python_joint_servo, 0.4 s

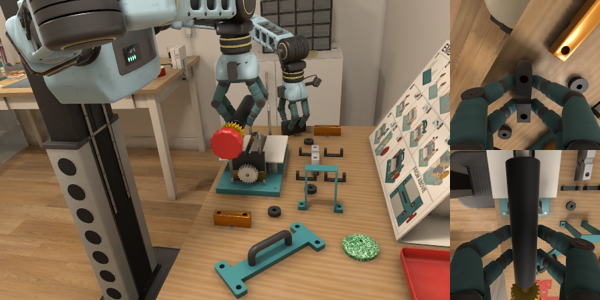R joints 109 43 -104 120 -78 83 -105, 393 -120 992, 0 0 -100, 100 -1 0, 24, tips 19 -21 130, 19 19 130, -19 19 130, -19 -20 130. L joints 73 48 -90 98 -103 79 -4, 475 203 835, 0 0 -100, 56 -83 0, 12, tips 18 13 130, 19 -15 131, -19 -15 131, -19 13 131. Torso joints 693. Base. Camera 546 -757 1257, -26 85 -46, 96 24 -10
right.servo_j([1.901, 0.751, -1.811, 2.087, -1.369, 1.444, -1.841])
right.gripper.move(0.024)
right.move_thumb(0.019, -0.021, 0.130)
right.move_index(0.019, 0.019, 0.130)
right.move_middle(-0.019, 0.019, 0.130)
right.move_ring(-0.019, -0.020, 0.130)
left.servo_j([1.274, 0.832, -1.573, 1.715, -1.806, 1.380, -0.065])
left.gripper.move(0.012)
left.move_thumb(0.018, 0.013, 0.130)
left.move_index(0.019, -0.015, 0.131)
left.move_middle(-0.019, -0.015, 0.131)
left.move_ring(-0.019, 0.013, 0.131)
torso.move(0.693)
base.move(0.000, 0.000, 0.000)

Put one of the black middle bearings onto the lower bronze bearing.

right.servo_j([1.906, 0.753, -1.806, 2.089, -1.363, 1.448, -1.840])
right.gripper.move(0.009)
right.move_thumb(0.019, 0.005, 0.118)
right.move_index(0.019, -0.023, 0.102)
right.move_middle(-0.019, -0.022, 0.101)
right.move_ring(-0.019, 0.021, 0.103)
left.servo_j([1.324, 0.854, -1.541, 1.759, -1.764, 1.446, -0.057])
left.gripper.move(0.001)
left.move_thumb(0.019, 0.000, 0.124)
left.move_index(0.019, 0.008, 0.120)
left.move_middle(-0.019, 0.007, 0.120)
left.move_ring(-0.019, -0.008, 0.120)
